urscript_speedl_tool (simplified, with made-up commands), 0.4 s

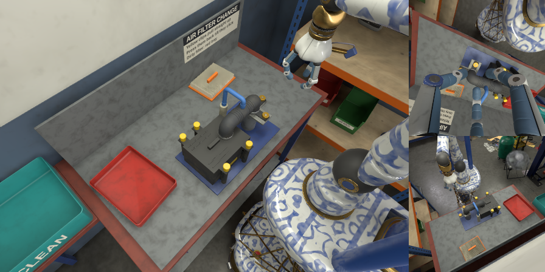R 291 539 548, 1 100 0, -76 1 -65, 39, tips 0 -28 146, 24 13 147, -24 13 147. Base. Camera 1725, 1 85 53, 100 -1 0

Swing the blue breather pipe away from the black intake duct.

speedl(in_tool([-0.046, 0.021, 0.002, 0.03, -0.01, 0.89]), a=5)
rq_move(184)
set_thumb([0.000, 0.000, 0.000])
set_index([0.000, 0.000, 0.000])
set_middle([0.000, 0.000, 0.000])
set_base([0.000, 0.000, 0.000])
